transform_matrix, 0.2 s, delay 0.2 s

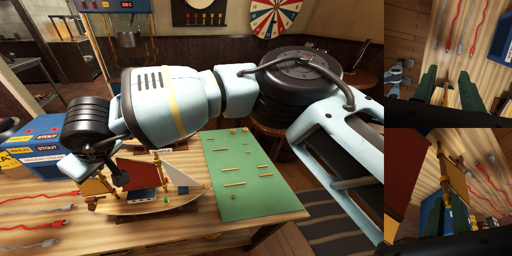R 434 214 268, 25 43 -87, -86 51 0, 13. L 405 405 327, 0 20 -98, 100 0 0, 34. Base. Head -8 39. Camera 188 -11 585, 77 -10 -63, -13 -99 0
right matrix: -0.440 -0.863 0.249 0.434 -0.747 0.505 0.432 0.214 -0.498 0.004 -0.867 0.268; gripper: 0.013
left matrix: 0.004 1.000 0.003 0.405 0.980 -0.004 0.199 0.405 0.199 0.003 -0.980 0.327; gripper: 0.034
base: 0.000 0.000 0.000
head: -0.134 0.686

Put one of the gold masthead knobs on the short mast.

right matrix: -0.439 -0.863 0.249 0.434 -0.746 0.505 0.433 0.213 -0.500 0.004 -0.866 0.265; gripper: 0.026
left matrix: 0.004 1.000 0.002 0.405 0.980 -0.005 0.199 0.405 0.199 0.001 -0.980 0.327
head: -0.133 0.684
